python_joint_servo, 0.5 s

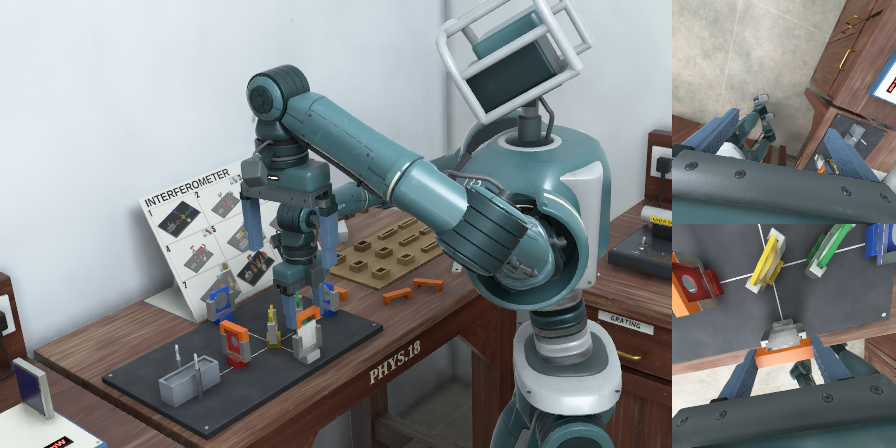R joints 63 32 -69 101 -111 99 99, 446 -121 963, 0 1 -100, -58 -81 -1, 65. L joints 160 61 -127 93 -58 115 -89, 360 378 1329, 0 1 -100, 89 -46 0, 110. Torso joints 475. Base. Camera 137 1479 1824, 13 -91 -38, -99 -12 -7
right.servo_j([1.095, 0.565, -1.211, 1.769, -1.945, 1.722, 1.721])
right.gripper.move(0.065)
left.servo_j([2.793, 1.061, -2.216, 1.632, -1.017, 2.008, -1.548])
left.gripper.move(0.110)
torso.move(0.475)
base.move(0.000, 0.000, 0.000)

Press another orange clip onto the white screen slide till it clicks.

right.servo_j([1.077, 0.565, -1.224, 1.759, -1.964, 1.699, 1.714])
right.gripper.move(0.055)
